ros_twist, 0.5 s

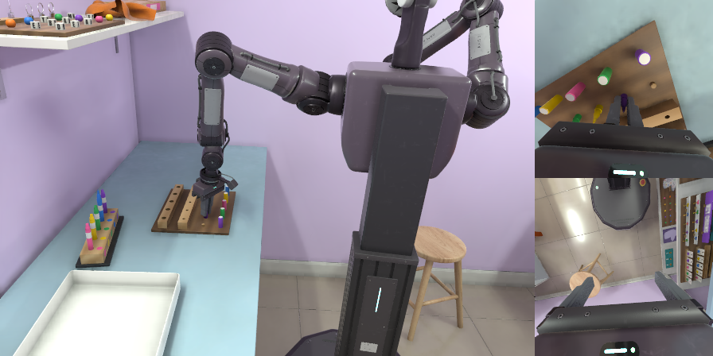R 375 -4 243, 0 0 -100, 0 100 0, 110. L 101 557 35, 6 14 -99, -90 43 0, 11. Base. Camera -1087 207 730, 90 11 -42, 14 -99 5

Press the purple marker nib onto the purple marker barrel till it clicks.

right_twist: {linear: {x: 0.000, y: 0.001, z: 0.000}, angular: {x: 0.00, y: 0.00, z: 0.00}}
right_gripper: {position: 0.110}
left_twist: {linear: {x: -0.004, y: 0.011, z: 0.072}, angular: {x: 0.00, y: 0.00, z: 0.02}}
left_gripper: {position: 0.000}
cmd_vel: {linear: {x: 0.000, y: 0.000}, angular: {z: 0.000}}
